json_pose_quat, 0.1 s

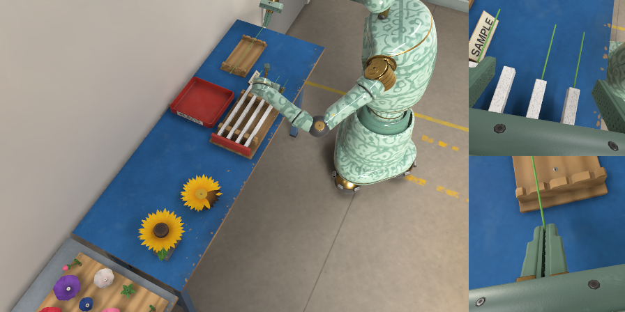R 677 -238 74, 18 63 -75, 96 -27 0, 1. L 575 186 90, -10 -72 -69, -98 20 -6, 110. Base. Camera 385 1567 1621, 15 -53 -84, -98 -21 -4
{"right": {"position": [0.677, -0.238, 0.074], "rotation": [0.210, -0.747, -0.565, -0.281], "gripper": 0.001}, "left": {"position": [0.575, 0.186, 0.090], "rotation": [0.286, 0.571, -0.720, 0.271], "gripper": 0.110}, "base": [0.000, 0.000, 0.000]}

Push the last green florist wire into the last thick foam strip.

{"right": {"position": [0.628, -0.242, 0.075], "rotation": [0.214, -0.745, -0.565, -0.281], "gripper": 0.000}, "left": {"position": [0.575, 0.186, 0.091], "rotation": [0.285, 0.571, -0.720, 0.271]}}
